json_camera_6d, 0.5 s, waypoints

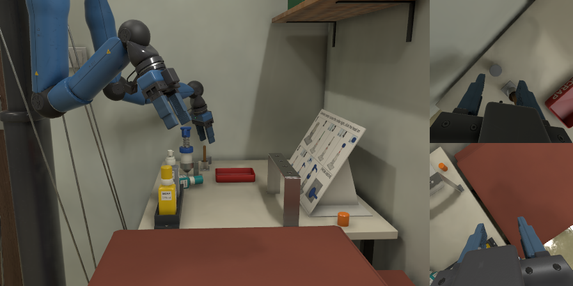R -86 -53 915, 46 89 -1, -39 19 -90, 56. L -34 -18 1691, 22 90 37, 60 17 -78, 56. Base. Camera 466, -1 -98 -22
{"right": {"position": [-0.086, -0.053, 0.915], "rotation": [0.795, -0.419, -0.438, -0.393, 0.194, -0.899], "gripper": 0.056}, "left": {"position": [-0.034, -0.018, 1.691], "rotation": [0.772, -0.394, 0.499, 0.596, 0.171, -0.785], "gripper": 0.056}, "base": [0.000, 0.000, 0.000]}

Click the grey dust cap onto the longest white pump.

{"right": {"position": [-0.086, -0.053, 0.914], "rotation": [0.795, -0.419, -0.438, -0.393, 0.194, -0.899], "gripper": 0.056}, "left": {"position": [-0.032, 0.048, 1.721], "rotation": [0.644, -0.413, 0.644, 0.743, 0.138, -0.654], "gripper": 0.056}, "base": [0.000, 0.000, 0.000]}
